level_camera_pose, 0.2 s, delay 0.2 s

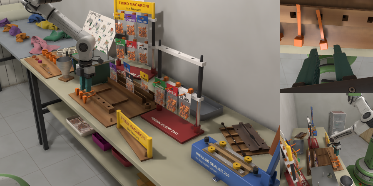R -289 788 1590, -7 99 -7, 76 1 -65, 28. Base. Camera 882, -1 46 89, 100 2 0
R428697648493599493576501435028 B500500500

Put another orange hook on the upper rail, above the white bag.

R426699648493599492573500432028
